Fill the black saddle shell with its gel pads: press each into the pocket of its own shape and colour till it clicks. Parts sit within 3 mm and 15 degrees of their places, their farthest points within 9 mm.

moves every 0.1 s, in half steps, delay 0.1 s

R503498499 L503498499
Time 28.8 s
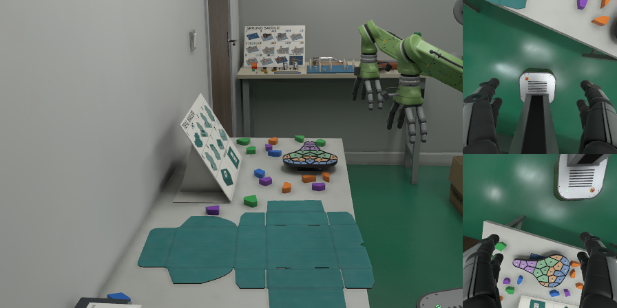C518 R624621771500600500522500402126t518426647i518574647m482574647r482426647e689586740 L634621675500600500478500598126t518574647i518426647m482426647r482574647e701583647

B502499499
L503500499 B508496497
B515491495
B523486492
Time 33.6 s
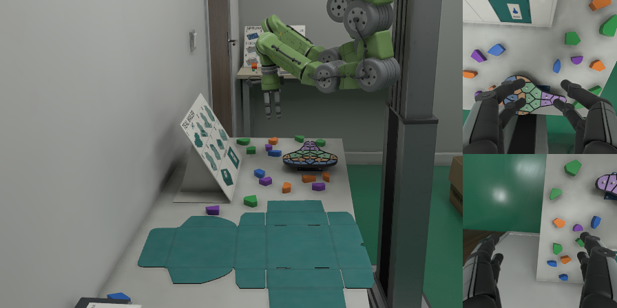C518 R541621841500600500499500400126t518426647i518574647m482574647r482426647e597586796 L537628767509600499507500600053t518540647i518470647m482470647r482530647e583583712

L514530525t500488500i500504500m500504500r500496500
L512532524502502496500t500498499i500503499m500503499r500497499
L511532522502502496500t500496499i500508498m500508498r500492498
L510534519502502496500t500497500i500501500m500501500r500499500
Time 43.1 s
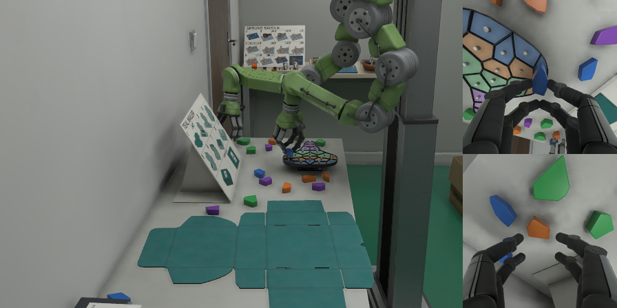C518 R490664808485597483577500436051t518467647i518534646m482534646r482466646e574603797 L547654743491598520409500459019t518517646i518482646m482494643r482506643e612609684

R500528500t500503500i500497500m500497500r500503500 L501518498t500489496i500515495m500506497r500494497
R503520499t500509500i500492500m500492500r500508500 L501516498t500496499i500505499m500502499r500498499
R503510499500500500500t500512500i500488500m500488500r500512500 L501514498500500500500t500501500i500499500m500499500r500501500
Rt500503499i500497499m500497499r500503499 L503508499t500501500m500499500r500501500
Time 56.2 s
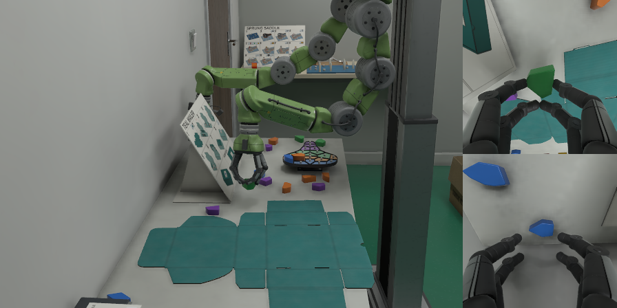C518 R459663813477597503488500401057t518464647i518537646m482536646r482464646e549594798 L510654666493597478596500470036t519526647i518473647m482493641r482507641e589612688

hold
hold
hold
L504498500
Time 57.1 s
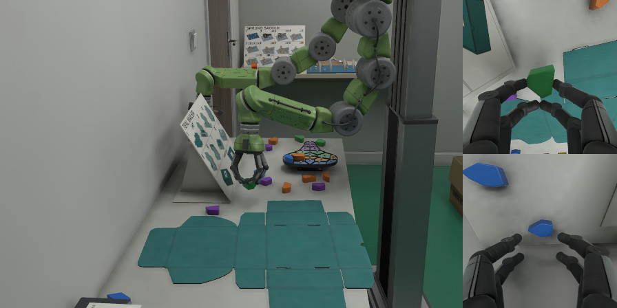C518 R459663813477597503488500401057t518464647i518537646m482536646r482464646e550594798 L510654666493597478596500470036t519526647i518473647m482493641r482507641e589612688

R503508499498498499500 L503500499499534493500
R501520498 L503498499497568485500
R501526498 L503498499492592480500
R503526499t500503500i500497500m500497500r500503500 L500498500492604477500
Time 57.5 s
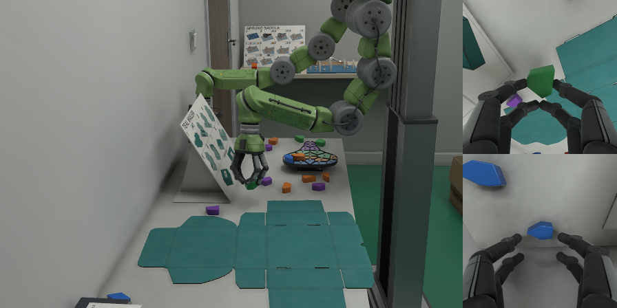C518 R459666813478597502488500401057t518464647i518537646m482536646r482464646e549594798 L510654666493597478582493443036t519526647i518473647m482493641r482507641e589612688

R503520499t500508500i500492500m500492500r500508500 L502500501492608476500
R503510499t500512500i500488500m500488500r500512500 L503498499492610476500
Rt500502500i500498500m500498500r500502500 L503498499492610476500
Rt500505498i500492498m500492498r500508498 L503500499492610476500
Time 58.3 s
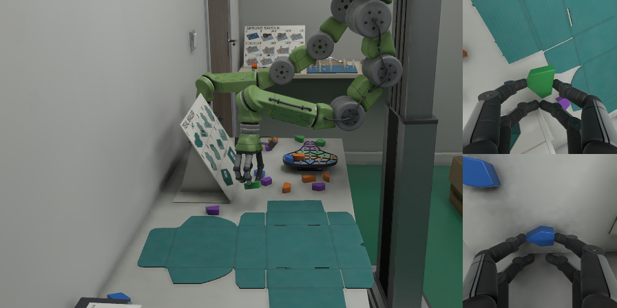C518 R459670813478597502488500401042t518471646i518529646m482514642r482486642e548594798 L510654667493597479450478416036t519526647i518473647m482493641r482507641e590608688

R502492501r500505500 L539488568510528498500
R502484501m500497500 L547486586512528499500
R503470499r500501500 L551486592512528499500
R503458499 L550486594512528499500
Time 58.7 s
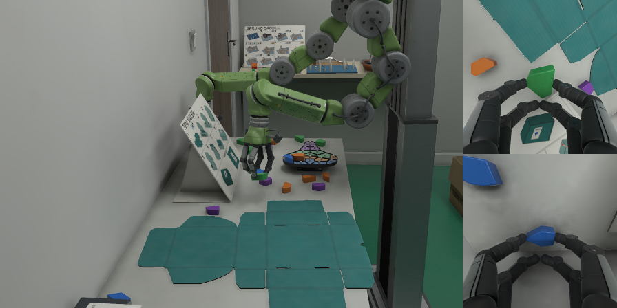C518 R459668813477597502488500401041t518472646i518529646m482508641r482492641e549594798 L518652682491599486432484428036t519526647i518473647m482493641r482507641e598607689

R503448499 L550488594513528498500
R502444501 L552490595513530498500
R503452499 L551492597513530498500
R501464498 L551492597513528498500
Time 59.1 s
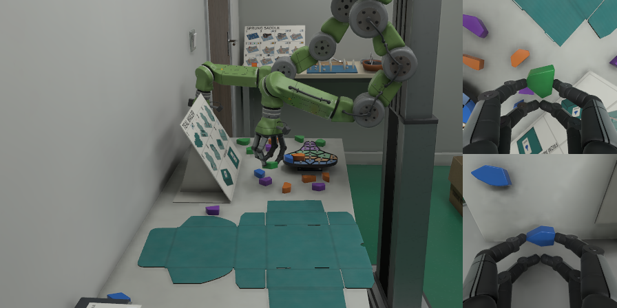C518 R459658813477597502488500401041t518472646i518529646m482508641r482492641e550594798 L528650702489599496418489443036t519526647i518473647m482493641r482507641e607606689

R501482498 L549492596513528498500
R503494499 L549494596513528498500
L550496594513528498500
L552498595514530496500
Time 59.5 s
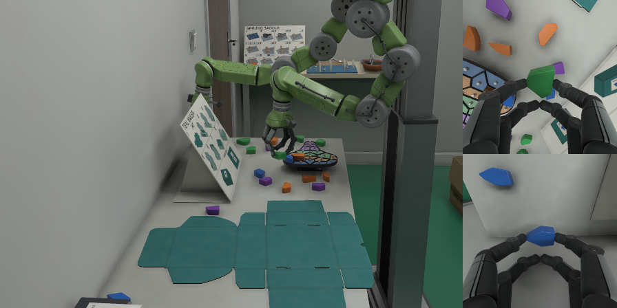C518 R459654813478597502488500401041t518472646i518529646m482508641r482492641e550593798 L538648722491599505408494460036t519526647i518473647m482493641r482507641e611606686

L551500597515530497500
L549502596514528499500
L551508597513528498500
L548514593513528498500
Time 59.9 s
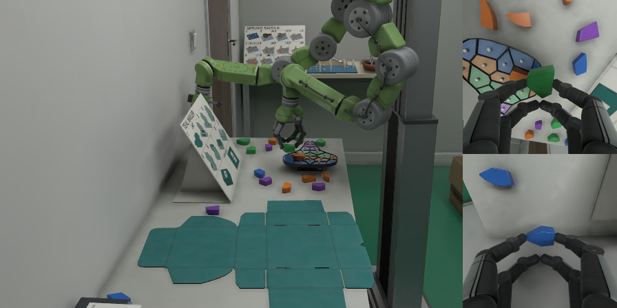C518 R459654813478597502488500401041t518472646i518529646m482508641r482492641e550593798 L548649742494599515402498480036t519526647i518473647m482493641r482507641e610607685

L541518576513526498500
L529520556511522497500
L516514529507514499500
hold
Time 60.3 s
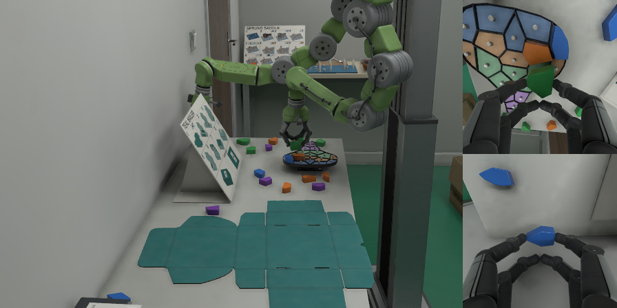C518 R459654813478597502488500401041t518472646i518529646m482508641r482492641e550593798 L556653757500597522400500498036t519526647i518473647m482493641r482507641e607610687

hold
hold
L503498499501500498500
hold
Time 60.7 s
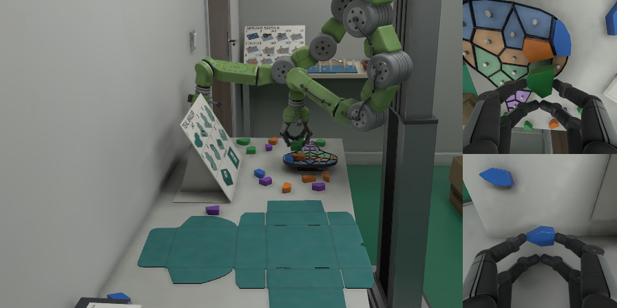C518 R459654813478597502488500401041t518472646i518529646m482508641r482492641e550593798 L556653757499597524400500499036t519526647i518473647m482493641r482507641e607610687

hold
L500500500
L501502498
L503510499
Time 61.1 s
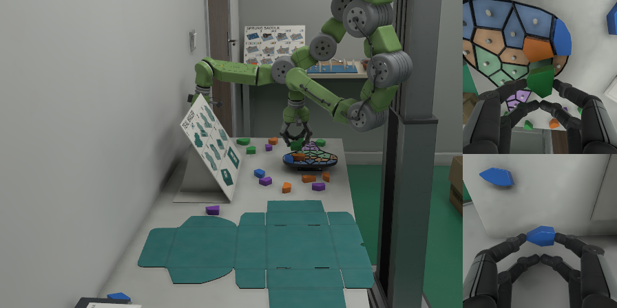C518 R459654813478597502488500401041t518472646i518529646m482508641r482492641e550593798 L556653758500597524400500499036t519526647i518473647m482493641r482507641e606610687

L504518500499502502500
L503520499
L503520499t500489497i500517495
L501516498t500496499i500506499m500501500r500499500
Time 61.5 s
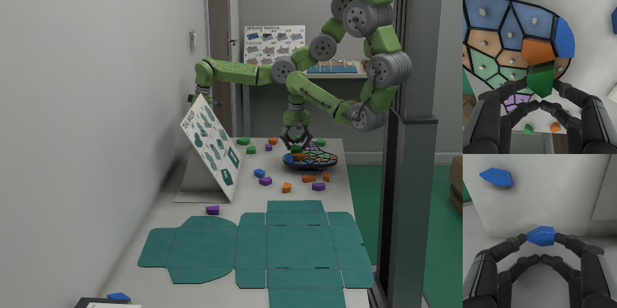C518 R459654813478597502488500401041t518472646i518529646m482508641r482492641e550593798 L556657758500597523400500500036t519526647i518473647m482493641r482507641e607610687

L503514499t500501500i500499500m500499500r500501500
Lt500501500i500499500r500502500
Lt500502500i500499500m500498500r500502500
Lt500502500i500498500m500497500r500503500
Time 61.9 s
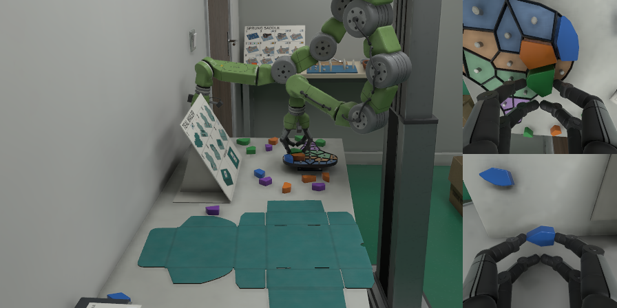C518 R459654813478597502488500401041t518472646i518529646m482508641r482492641e550593798 L556659758500597523400500500040t519528647i518471647m482492641r482508641e607611686

L501498498t500506500i500495500m500491502r500509502
Re497490501 L501484498t500505500i500495500m500483504r500517504e499502502
L503472499t500496500i500504500m500494505r500506505
L502474501t500488500i500512500m500504504r500498504
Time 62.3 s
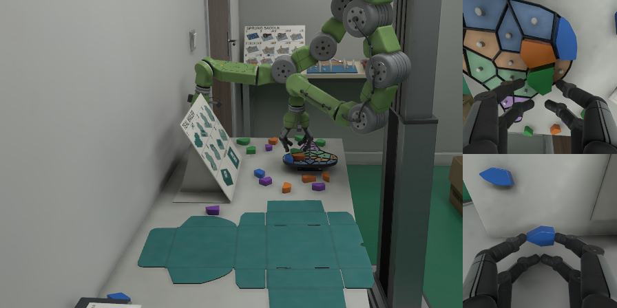C518 R459654813478597502488500401041t518472646i518529646m482508641r482492641e550593798 L556657758500597523400500500049t519533647i518467647m482480644r482519644e607611686

L500488500500498500500t500488500m500508502r500491502
L501496498500488500500t500487499i500513499m500504500r500495500
L498500499500478500500t500496499i500504499m500502499r500497499
L496502498500470500500t500495498i500507498m500509497r500492497
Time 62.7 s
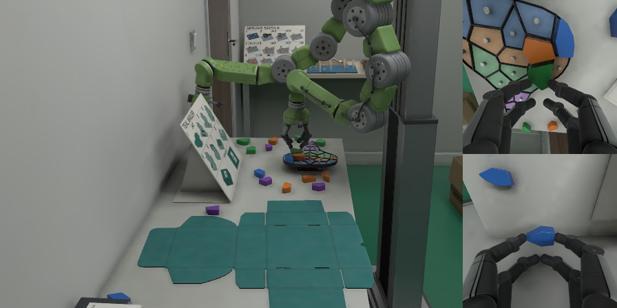C518 R459654813478597502488500401041t518472646i518529646m482508641r482492641e550592798 L556655758498597523400500495020t519517646i518481647m482486647r482514647e607611687

L496500498500466500500t500499500i500502500m500502500r500499500
L497500496500464500500t500497501i500503501
L496500495500464500500i500503501
L496502495500464500500t500497501i500504501
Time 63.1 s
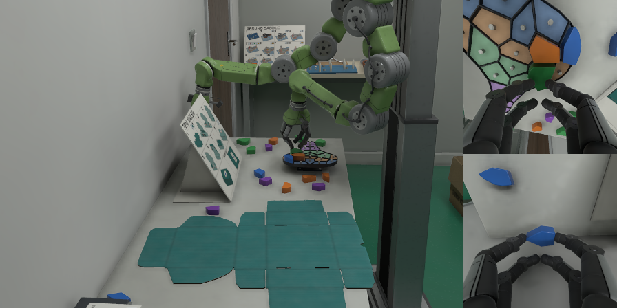C518 R459654813478597502488500401041t518472646i518529646m482508641r482492641e550592798 L555655757493597522404500471014t519515646i518484647m482489646r482511646e607611686

L496500498500464500500t500496498i500507497m500507497r500493497
L496500498500468500500t500498500i500502500m500500501r500500501
L497500496500472500500m500499501r500501501
L500508496500482500500
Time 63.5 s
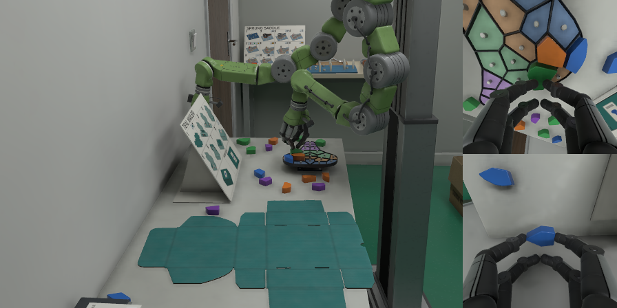C518 R459654813478597502488500401041t518472646i518529646m482508641r482492641e550592798 L553655757488597520414500448006t519511646i518489646m482491646r482510646e607612685

L503514499
L504522497
L505530496
L503536495
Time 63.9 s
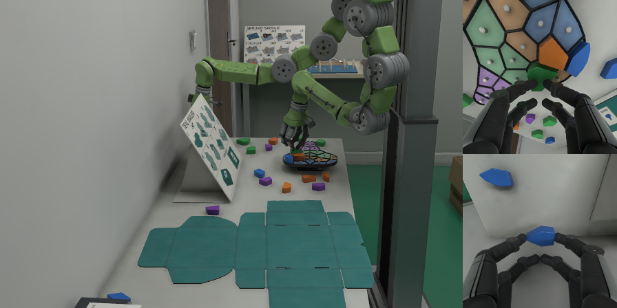C518 R460654812477597502488500401041t518472646i518529646m482508641r482492641e550592798 L553656757487597519418500443007t519512646i518488646m482489647r482512647e608612685

L503538495
L505538496t499501501
L505534496i500499501m500501499r500499499
L504510497t499502501m500500499r500500499
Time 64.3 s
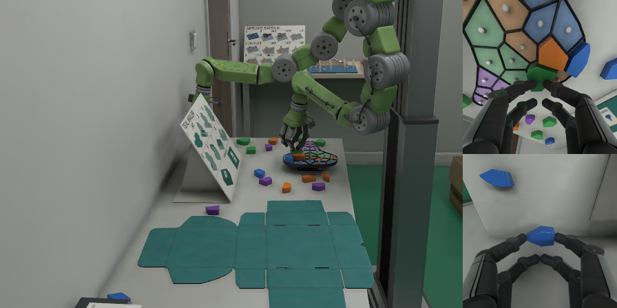C518 R460654812477597502488500401041t518472646i518529646m482508641r482492641e549592798 L553657757487597519418500443008t519512645i518488645m482489647r482512647e607612686

L503488499m500498500r500502500
L502484501t500503501i500498501m500496500r500503500
R503494499 L504486500i500498501m500497501
Lr500502500
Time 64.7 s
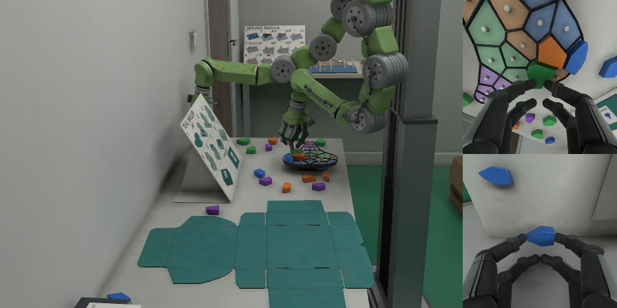C518 R459655813478597502488500401041t518472646i518529646m482508641r482492641e550593798 L553655757488597518418500443011t518514646i518487646m482487646r482513646e607612686

hold
hold
hold
R523494492501488498500 L487492482t500506500i500494500m500494500r500506500
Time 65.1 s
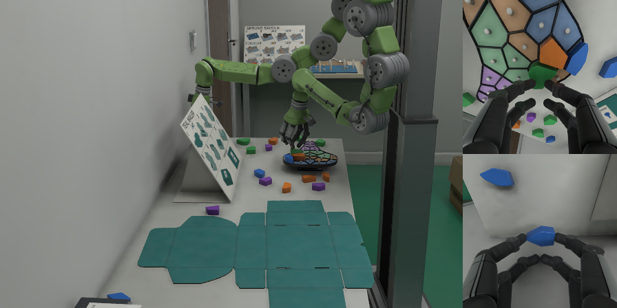C518 R459654813478597502488500401041t518472646i518529646m482508641r482492641e550592798 L554654757487597519417500444012t518514646i518486647m482486647r482514646e607612685

R550488483500474496500 L473482461t500512500i500488500m500488500r500511500
R577482470499466493500 L460474438t500513500i500487500m500487500r500513500
R593478461499464493500 L452472425
R599480453499462493500 L445478416499500502500
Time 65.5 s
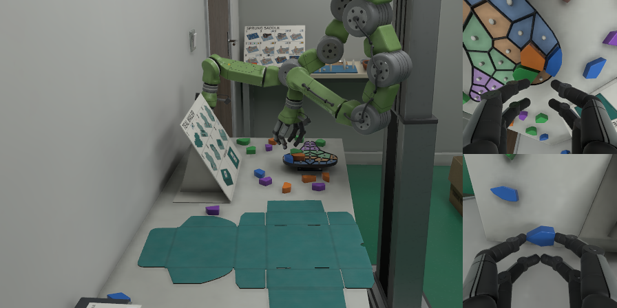C518 R470652809481598498506500400041t518472646i518529646m482508641r482492641e557596797 L547651748488597519417501444036t518526646i518475647m482475647r482525646e609611685

R599484450498460490500 L441480415
R596486447498460490500 L439484414
R594488446498462490500 L438488415
R595490444498462490500 L438490415
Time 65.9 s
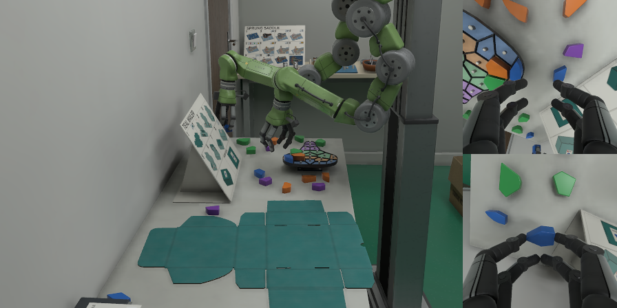C518 R491648798486599493534498406041t518472646i518529646m482508641r482492641e572602793 L535647730487597520417501444040t518528646i518472647m482472647r482528646e610610687

R595490444498460490500 L441490415
R597490440498460490500 L440492412
R595492439498460490500 L439494414
R594494439498460490500 L439496414
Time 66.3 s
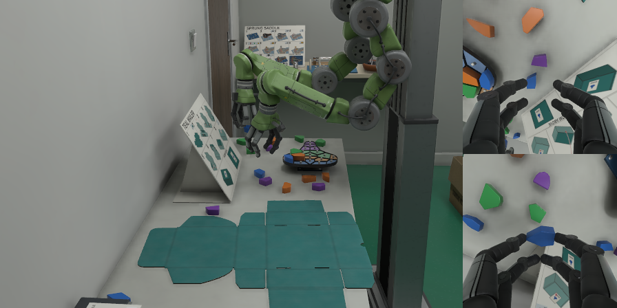C518 R510646786494599490558495419041t518472646i518529646m482508641r482492641e587603789 L522645712487597520417501444040t518528646i518472647m482472647r482528646e604609690

R592494438498462490500 L439498414
R591496435498462490500 L439502414
R591498435497460492500 L442506417
R592500433497460492500 L452508432
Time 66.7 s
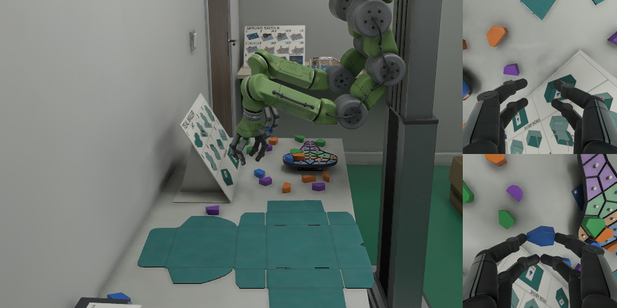C518 R529645773503599489578491438041t518472646i518529646m482508641r482492641e600602788 L509646694487597520417501444040t518528646i518472647m482472647r482528646e592607689

R590500432498462490500 L466510448
R590504432498462490500 L483506473
R588506431498462490500 L496502491
R587510429497460492500
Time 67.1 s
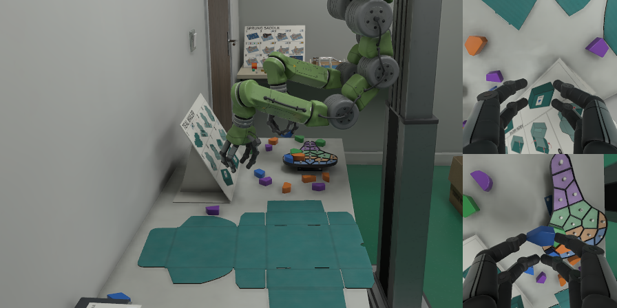C518 R548645759511599491591486461041t518472646i518529646m482508641r482492641e611600790 L503647685487597520417500444040t518528646i518472647m482472647r482528646e584606686

R578510433497458492500
R550508456493444496500
R521504482488426501500
R505500498484408505500
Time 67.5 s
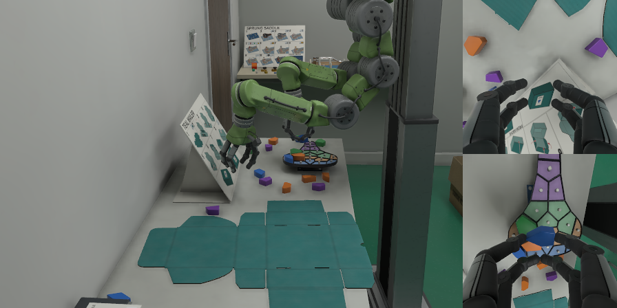C518 R561647748517598494598483497041t518472646i518529646m482508641r482492641e614600793 L503647685487597519417500444040t518528646i518472647m482472647r482528646e584606686

R502500501481396506500
R502500501478390507500 L502498501
R502498501480390508500
R502498501482400509500
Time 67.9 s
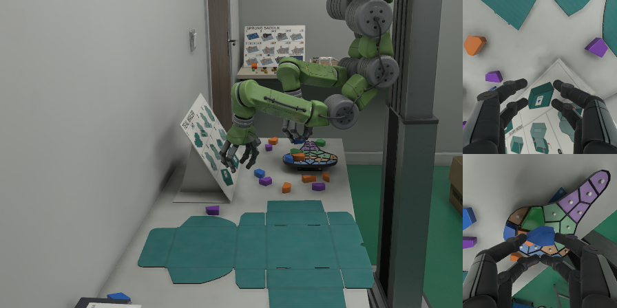C518 R561647748518598493574491566041t518472646i518529646m482508641r482492641e614596793 L503647685487597519417500444040t518528646i518472647m482472647r482528646e585606686

R507502495486414506500
R532512469490434502500
R554518440495452497500
R554524436498464495500
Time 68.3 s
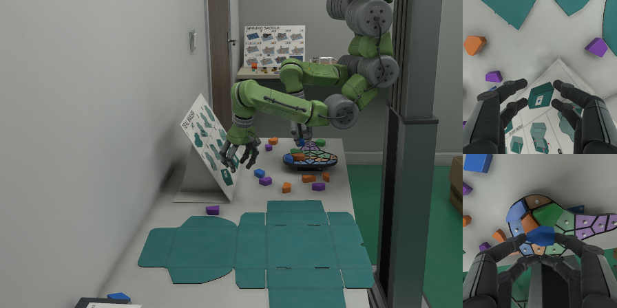C518 R565648744519598495527500596041t518472646i518529646m482508641r482492641e614594794 L503647685487597519417500444040t518528646i518472647m482472647r482528646e584606686

R539524448499472493500
R522516471498484495500
hold
hold
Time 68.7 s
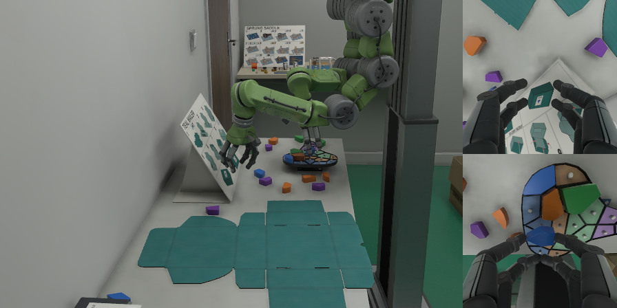C518 R571652735523597498510500600041t518472646i518529646m482508641r482492641e610596792 L503648685487597519417500444040t518528646i518472647m482472647r482528646e584606686

hold
R502500501500500500500
R502500501
hold
hold
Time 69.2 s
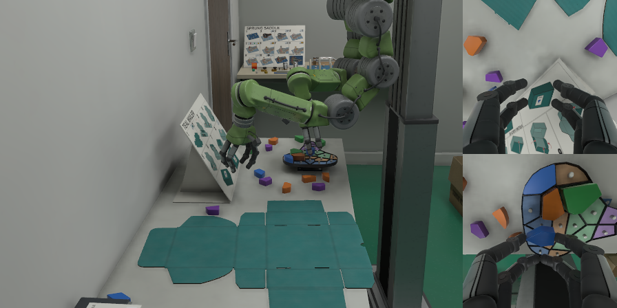C518 R571652735523597498510500600041t518472646i518529646m482508641r482492641e610596793 L503647685487597519417500444040t518528646i518472647m482472647r482528646e584606686

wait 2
L504498502
R501500503
L501498503
hold
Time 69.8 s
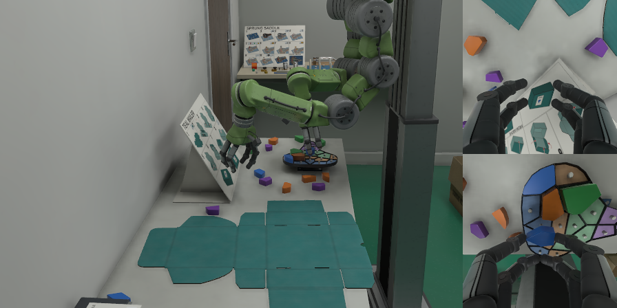C518 R571653735523597498510500600041t518472646i518529646m482508641r482492641e610596793 L503647685487597519417500444040t518528646i518472647m482472647r482528646e585606686

L502498501
hold
R503504499
R503516499500498500500
R503522499
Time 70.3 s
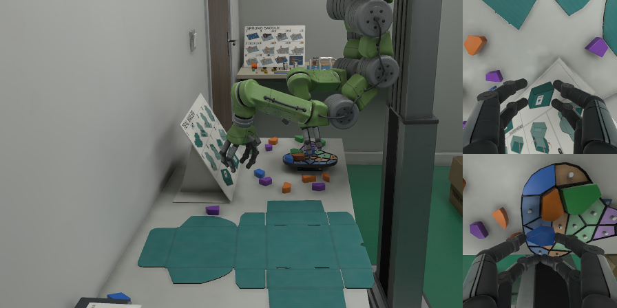C518 R571653735523597498510500600041t518472646i518529646m482508641r482492641e610596793 L503647685487597519417500444040t518528646i518472647m482472647r482528646e585606686

R502522501
R502518501t500508498i500488498
R502516501t500499500i500499500
R502510501i500501500m500501500r500499500
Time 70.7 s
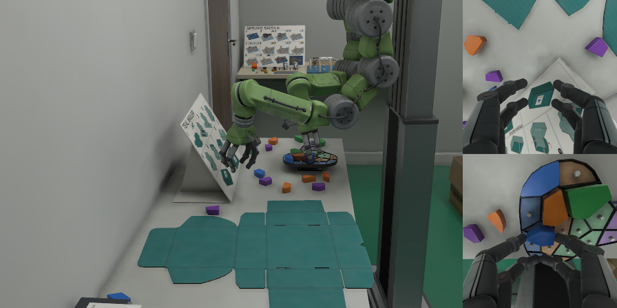C518 R571658735523597498509500600042t518472646i518530646m482508641r482492641e610598792 L503647685487597519417500444040t518528646i518472647m482472647r482528646e584606686

R502504501t500499500i500501500m500502500r500498500
Rt500499500i500502500m500503501r500497501
Rt500498500i500502500m500504501r500496501
R502490501t500493500i500507500m500515503r500485503
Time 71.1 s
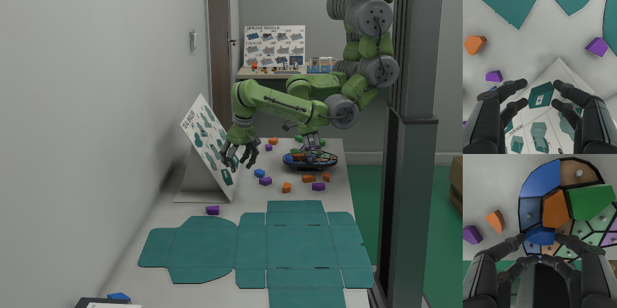C518 R571659735523597498509500600046t518469647i518532647m482510641r482490641e610598793 L503647685487597519417500444040t518528646i518472647m482472647r482528646e585606686

R502476501t500494500i500506500m500520504r500480504
R502472501t500507500i500493500m500504504r500497504
R503482499t500512500i500488500m500497503r500504503
Rt500512500i500488500m500490501r500509501
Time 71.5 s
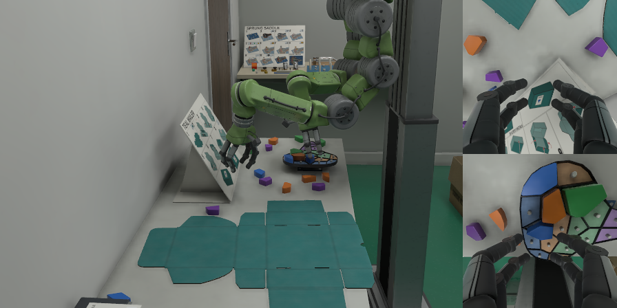C518 R571655735523597498509500600048t518469647i518533647m482523646r482477646e610597793 L503647685487597519417500444040t518528646i518472647m482472647r482528646e584606686

R502498501t500512500i500488500m500495500r500504500
R503500504t500502500i500494500m500499500
R502500505t500504499i500493498m500493498r500508498
R502502505t500503500i500498500m500499500r500502500
